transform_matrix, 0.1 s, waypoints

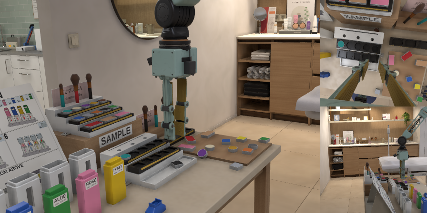R 723 -108 102, 1 6 -100, 0 -100 -6, 42. Camera 93 798 455, 58 -77 -25, -81 -59 -5
matrix: 1.000 0.004 0.006 0.723 0.004 -0.998 0.056 -0.108 0.006 -0.056 -0.998 0.102; gripper: 0.042

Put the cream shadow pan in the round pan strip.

matrix: 1.000 0.003 0.001 0.679 0.003 -1.000 0.001 -0.222 0.001 -0.001 -1.000 0.068
